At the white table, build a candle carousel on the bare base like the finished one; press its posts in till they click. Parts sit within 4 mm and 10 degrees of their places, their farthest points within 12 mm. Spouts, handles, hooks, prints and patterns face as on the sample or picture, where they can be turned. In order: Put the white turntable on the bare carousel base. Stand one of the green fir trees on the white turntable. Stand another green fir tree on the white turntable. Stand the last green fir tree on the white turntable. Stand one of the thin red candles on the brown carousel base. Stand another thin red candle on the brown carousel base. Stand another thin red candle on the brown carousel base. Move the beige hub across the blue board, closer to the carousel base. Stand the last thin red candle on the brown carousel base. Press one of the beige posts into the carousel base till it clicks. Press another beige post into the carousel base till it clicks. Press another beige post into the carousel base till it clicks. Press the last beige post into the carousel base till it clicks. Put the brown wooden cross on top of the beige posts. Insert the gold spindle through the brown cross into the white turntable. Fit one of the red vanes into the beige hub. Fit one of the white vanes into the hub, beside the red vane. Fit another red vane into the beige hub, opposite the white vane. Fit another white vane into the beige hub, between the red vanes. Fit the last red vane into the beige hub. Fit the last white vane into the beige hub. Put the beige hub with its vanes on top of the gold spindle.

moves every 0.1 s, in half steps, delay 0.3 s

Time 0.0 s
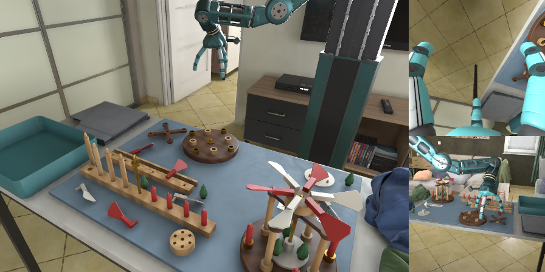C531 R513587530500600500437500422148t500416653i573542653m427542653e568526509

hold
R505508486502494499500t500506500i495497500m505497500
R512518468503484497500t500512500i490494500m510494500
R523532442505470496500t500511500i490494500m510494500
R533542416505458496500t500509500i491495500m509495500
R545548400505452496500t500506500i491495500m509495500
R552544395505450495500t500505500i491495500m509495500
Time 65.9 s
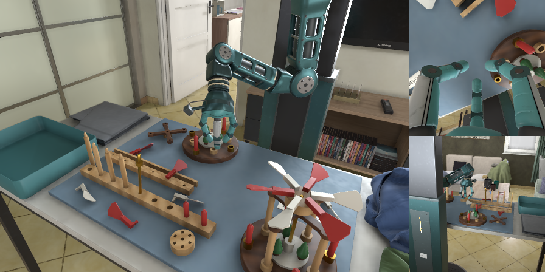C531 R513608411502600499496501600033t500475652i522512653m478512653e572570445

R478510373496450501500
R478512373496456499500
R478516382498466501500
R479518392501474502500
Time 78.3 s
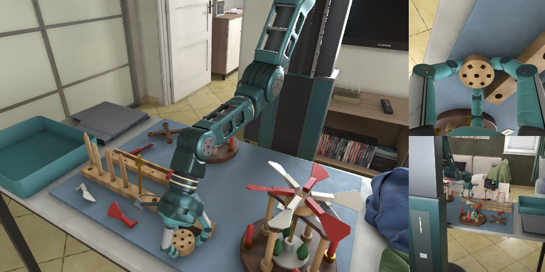C531 R491634348500600500546500589051t500466652i529517652m470517652e541560413

R541426530529448486500
R548432539532446479500
R551440548530444475500
R548444553527442470500
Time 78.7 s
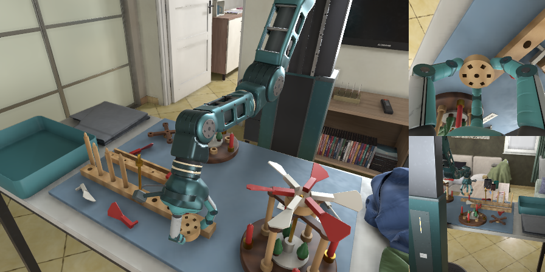C531 R496620352503599514525486596051t500466652i529517652m470517652e541559411

R548452562516442469500
R546466568505444472500
R549502572483458482500
R549536572461476494500
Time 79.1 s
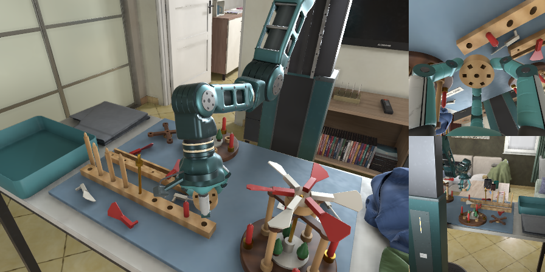C531 R506607363509593535481467592051t500466652i529517652m470517652e539558410

R550566576454500506500
R548582576456520514500
R547590572469526515500
R543586567482522511500
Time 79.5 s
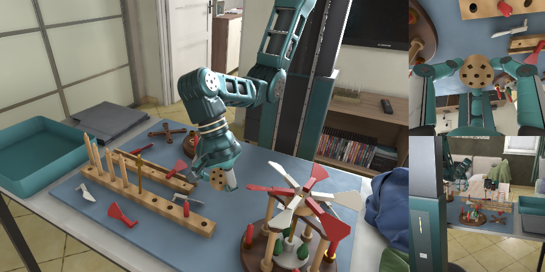C531 R516610377509597521456485588051t500466652i529517652m470517652e552567429

R533570553494516508500
R525552539497512505500
R512526520
R504508507
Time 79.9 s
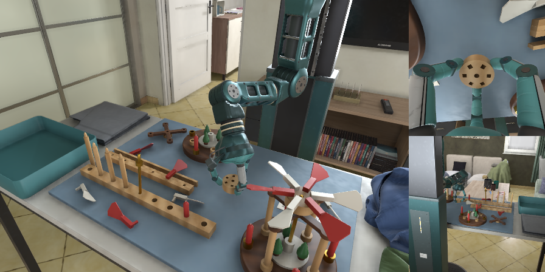C531 R525628392502600500471501596051t500466652i529517652m470517652e574569448

hold
hold
R500508500
R500514500
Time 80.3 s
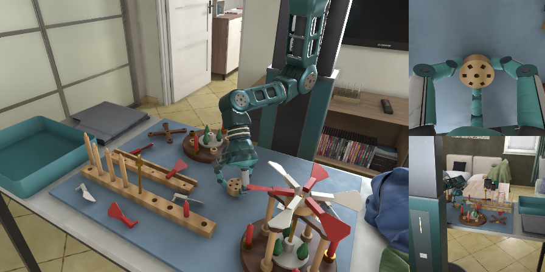C531 R528633395500600499475501597051t500466652i529517652m470517652e577569450

hold
hold
hold
Rt500509497i488493496m512493496
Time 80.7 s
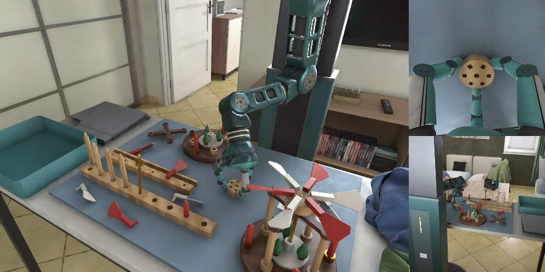C531 R528635395500600499475501597051t500466652i529517652m470517652e577569450

Rt500499500i499500500m501500500
Ri501500500m499500500
Rt500499500i501501500m499501500
Rt500498500i501501500m499501500
Rt500498500i502501500m498501500
Rt500492500i508504500m493504500
Rt500493500i507504500m494503500
Ri505503500
hold
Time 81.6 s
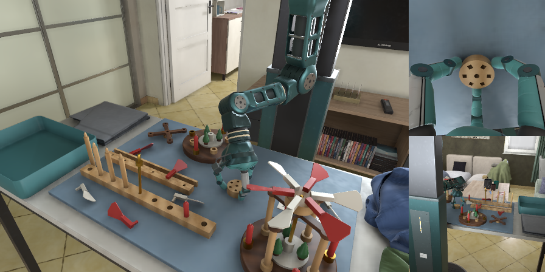C531 R528635395500600499475501597061t500461652i533519653m466519652e577569450

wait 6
R500492500
R500482500
R500476500
R500478500
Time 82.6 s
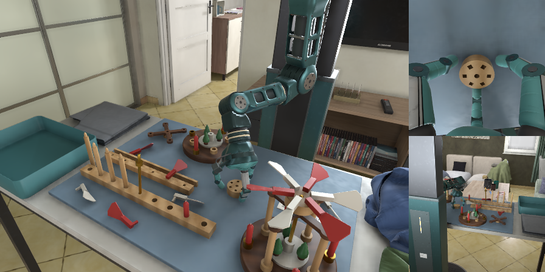C531 R528635395500600499475501597071t500456652i538522653m462522652e577569450

R500484500
hold
hold
hold
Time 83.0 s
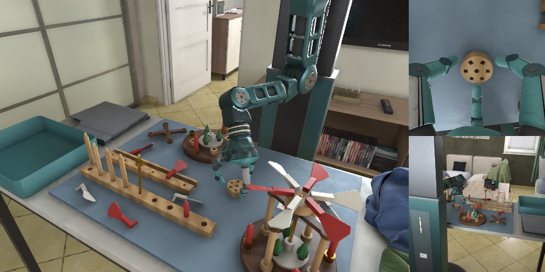C531 R528630395500600499475501597071t500456652i538522653m462522652e577569450

R482488486499496498500t500505500i495497500m505497500
R462474469501490498500t500511500i490494500m510494500
R439466450502490499500t500512500i489494500m510494500
R423468440500490500500t500512500i489494500m510494500
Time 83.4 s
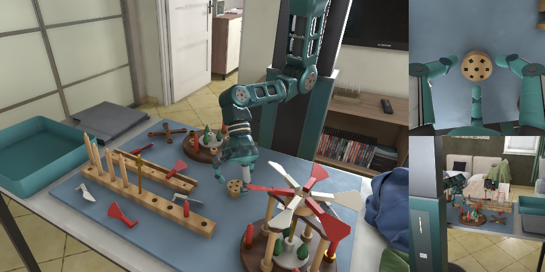C531 R528629395500600499475501597071t500456652i538522653m462522652e576569449

R413468433501492502500t500502500i498499499m501499499
R411466431501494502500t500509497i488493495m512493495
R415468432t500502500i498499500m502499500
R422470436t500503501i498499501m502499501
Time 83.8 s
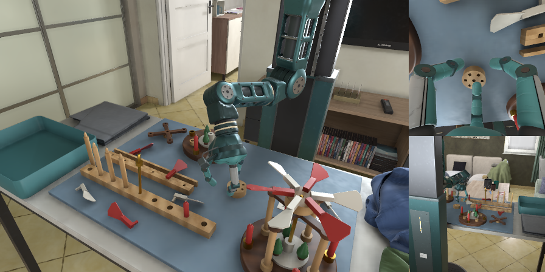C531 R514623384501600500468501595044t500470652i526515653m473515653e559569438

R438476447t500501501i501500502m500500502
R456484462t500510497i487492495m513493495
R478492481t500501500i499499500m501500500
Rt500506498i493496497m507496497
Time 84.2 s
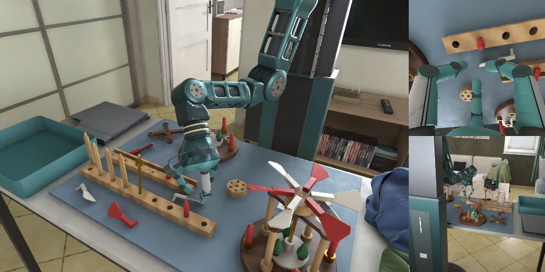C531 R496616370500600500466500594037t500473652i523513652m477513652e542564425

Rt500496502i506503503m495503503
Rm496502502
R500504500500502500500t500499501i502501502m498501502
R500516500t500504501i497498501m502499501
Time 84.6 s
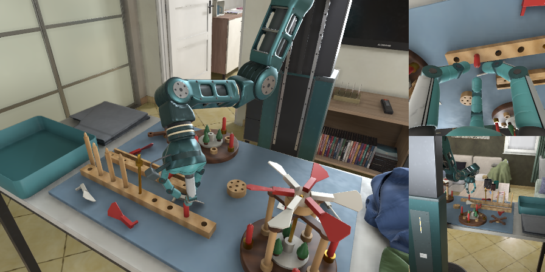C531 R492615366500600500466500594023t500479651i516509650m483510650e539562422

R500532500
R500540500t500504500i496497500m504498500
R500542500t500506500i495497500m504498500
R500534500i495497500m504498500
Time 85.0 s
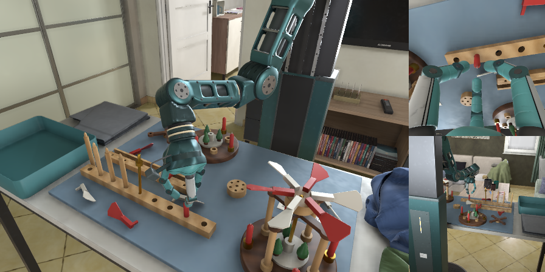C531 R492617366500600500467500594026t500479652i518510653m481511652e539562423

R500524500t500505500i495497500m504498500
Rt500505500i495497500m504497500
Rt500505500i495497500m504497500
Rt500503498i495497497m504498498
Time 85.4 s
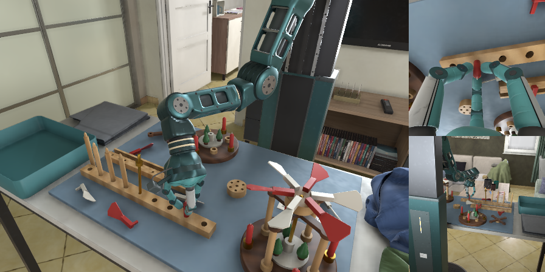C531 R492625366500600500467500594015t500485653i513507653m485508653e539562422

R501502502t500508495i488493492m512493493
Rt500514492i482489487m518490488
R500500500t500515492i481489487m519489488
Rt500514492
